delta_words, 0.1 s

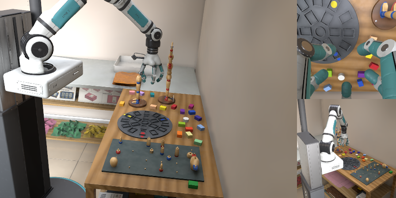R 47 557 1490, 0 100 1, 84 -1 54, 65, tips 0 -40 146, 39 -13 146, 24 33 146, -24 33 146, -39 -13 146. Base. Camera 790, 3 41 91, 100 -6 0

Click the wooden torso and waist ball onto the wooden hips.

R right 21 down 6 near 50 cw 1 open 1t500500500i500500500m500500500r500500500l499501500 B500500500
